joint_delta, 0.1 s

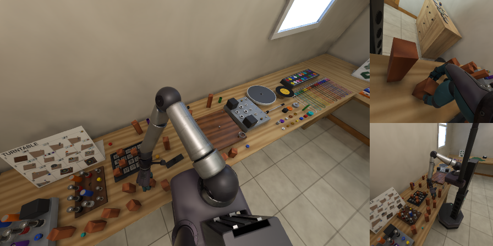R joints -21 69 32 106 5 27 -124, 200 319 79, 0 0 -100, -92 38 0, 39, tips 15 17 125, 24 72 126, 7 71 126, -10 40 66, -21 39 60. Torso joints 850. Base. Camera 13 139 925, 56 -13 -82, -23 -97 0

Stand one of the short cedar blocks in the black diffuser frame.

R500500500500500500500483t500500499i500494500m500499500r500500500l501501500
